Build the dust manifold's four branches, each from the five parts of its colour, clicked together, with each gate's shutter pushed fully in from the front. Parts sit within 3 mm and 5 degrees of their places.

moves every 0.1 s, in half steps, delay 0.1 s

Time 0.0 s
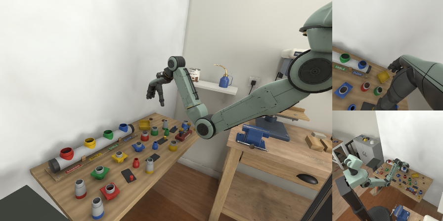C523 R496580475500600500436500577115t519487648i527625649m505626650r484626645e562584414

hold
R497486503500498500500
R494468505500494500500
R487446509500488500500
R482428513500482500500
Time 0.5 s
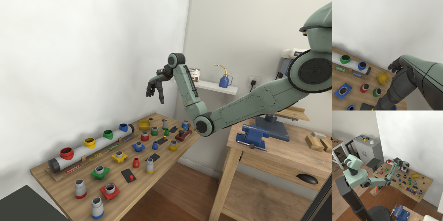C523 R494573476500600500432500574115t519487648i527625649m505626650r484626645e559580418

R477416517500478500500
R475416516500478500500
R475424516500480500500
R475434516500484500500
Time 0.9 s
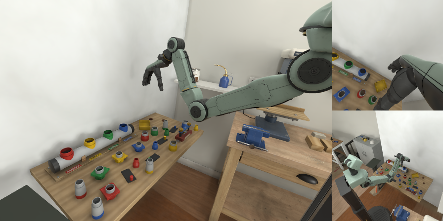C523 R489555480501600500421501561115t519487648i527625649m505626650r484626645e552565427

R479460515501488502500
R484492511500492503500
R490508506
R497506503500498500500
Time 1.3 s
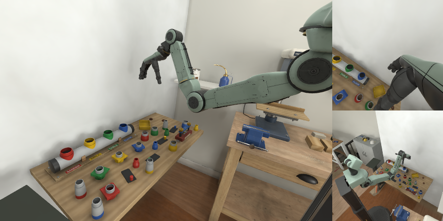C523 R485551483500600500417500556115t519487648i527625649m505626650r484626645e550560430

hold
hold
hold
R500496500
R500486500e500486500
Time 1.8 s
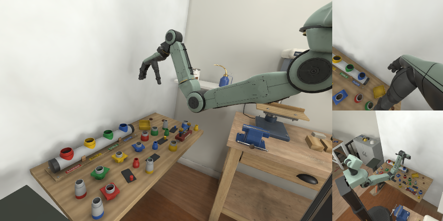C523 R485551483500600500417500556115t519487648i527625649m505626650r484626645e550560431

R500470500e502472499
R500458500e500460500
R502450499e498454501
R500448500e498452501
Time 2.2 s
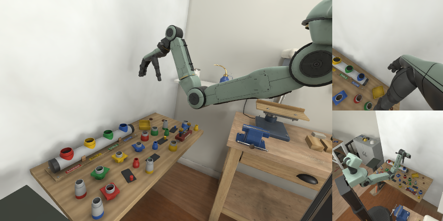C523 R485544483500600500417500556115t519487648i527625649m505626650r484626645e550551431

R500454500e500456500
R500458500e500460500
R500462500e500464500
R500466500e502466499
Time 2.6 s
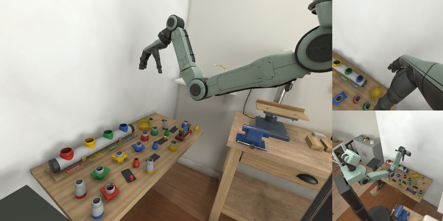C523 R485533483500600500417500556115t519487648i527625649m505626650r484626645e550542431

R500464500e502464499
R500460500e500462500
R500460500e500464500
R500464500e502464499
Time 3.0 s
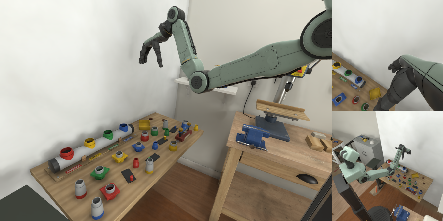C523 R485525483500600500417500556115t519487648i527625649m505626650r484626645e550533431

R500468500e502466496
R500476500e503472495
R500488500
hold
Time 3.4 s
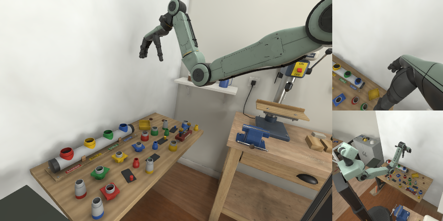C523 R485519483500600500417500556115t519487648i527625649m505626650r484626645e550527430

R500500500
hold
hold
hold
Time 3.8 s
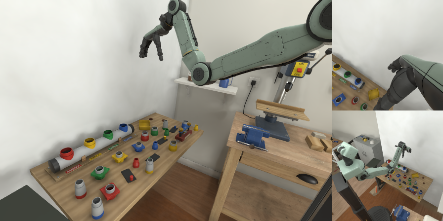C523 R485519483500600500417500556115t519487648i527625649m505626650r484626645e550528431

B503500505
B509500514
B516500527
R493504501500500500500 B522501538
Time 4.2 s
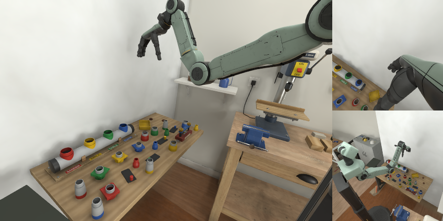C523 R478518479500600500415500552115t519487648i527625649m505626650r484626645e545528430

R490504500 B528501547
R493502498 B533502552
B535502557
R499500498 B536502559
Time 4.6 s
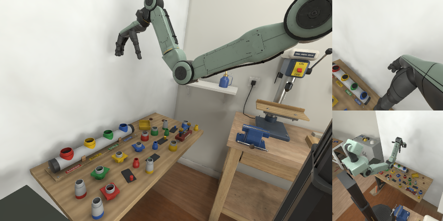C523 R448519464500600500407500538115t519487648i527625649m505626650r484626645e523528426

B536502558
B534502556
B531502551
B526501543
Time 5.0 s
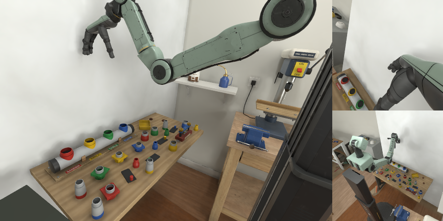C523 R420519442500600500402500521115t519487648i527625649m505626650r484626645e501528418

B520501532
R507496502 B514501523
B507500511
R505498505
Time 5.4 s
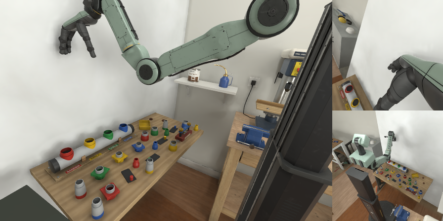C523 R410519432500600500401500514115t519487648i527625649m505626650r484626645e492528414

R505498503
hold
hold
hold
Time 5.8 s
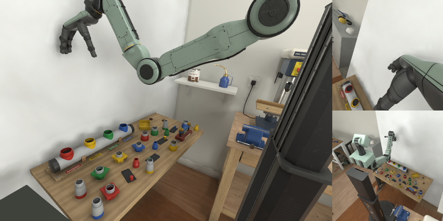C523 R411519433500600500401500514115t519487648i527625649m505626650r484626645e492528414

hold
Ri501500500r500496501
Ri502500500m501500500r499473499
Ri503500500m502500500r501433476
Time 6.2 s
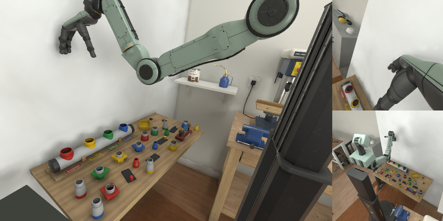C523 R411519433500600500401500514115t519487648i528625649m505626650r483616646e492528414

Rm503500500r503431446
Rr503459440
Rr502490461
Rr500501487
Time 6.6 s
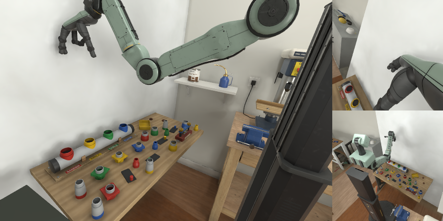C523 R411519433500600500401500514115t519487647i530625649m508626650r486549584e492528414

Rr500500496
R504500507t500502501i500495501m500498500
R514500523500502500500t500506501i500492501m500494500
R530506542500504500500t500509501i500490500m500491500
